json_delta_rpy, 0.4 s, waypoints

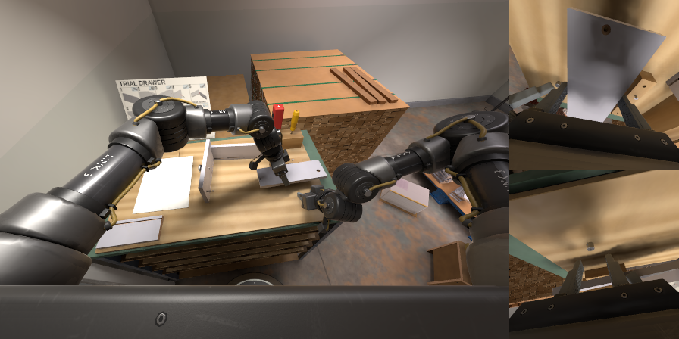R 453 -200 938, 63 15 -76, -22 98 1, 42. L 536 -116 963, 3 -37 -93, 98 17 -3, 90. Base. Head 0 52. Camera 125 -2 1514, 61 0 -79, 0 -100 0

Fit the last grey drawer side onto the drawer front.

{"right": {"position": {"x": 18.1, "y": 13.8, "z": 89.1}, "rotation": {"roll": -1.0, "pitch": 5.7, "yaw": -3.0}}, "left": {"position": {"x": -20.2, "y": 13.2, "z": 41.8}, "rotation": {"roll": -16.7, "pitch": 22.0, "yaw": 12.9}, "grip": 0.72}, "base": {"forward": -0.1, "left": 0.0, "turn_left": 0.0}}
